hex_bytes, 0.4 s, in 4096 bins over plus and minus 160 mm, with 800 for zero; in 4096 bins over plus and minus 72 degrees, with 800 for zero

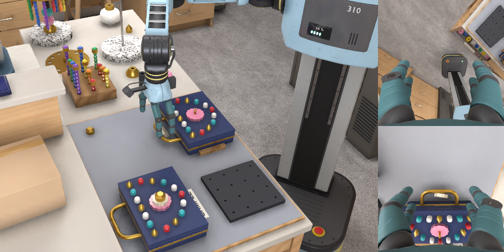R -61 838 1040, 0 100 0, -44 0 90, 103, tips 19 -59 131, 19 60 132, -19 60 132, -19 -60 132. L 492 577 801, 0 100 0, -91 0 43, 112, tips 19 66 131, 19 -66 131, -19 -66 131, -19 66 131. Base. Camera 920, 2 64 77, 100 -3 0

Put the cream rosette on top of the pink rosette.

7F88048288018198266468008B180180076C80380077180280088F802800800800800800800000800800800800800800800800800800800800800800800
